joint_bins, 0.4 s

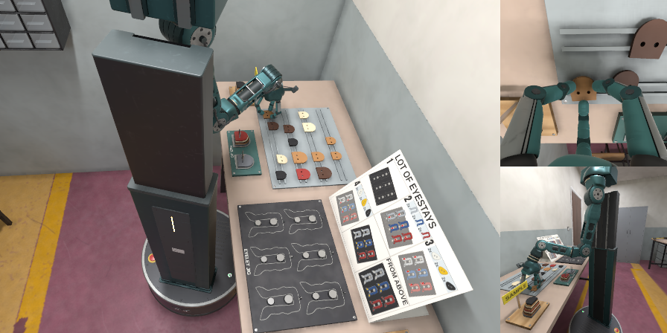R joints 38 6 102 17 -72 154, 409 -217 25, 0 0 -100, -98 21 0, 32, tips 0 -23 152, 21 12 152, -21 12 152. Torso joints 776. Base. Camera -618 -240 979, 60 4 -80, 19 -98 10

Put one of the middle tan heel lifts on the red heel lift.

129 126 141 128 118 130 29 128 128 128 128 128 128 128 128 128 128 128 128 128
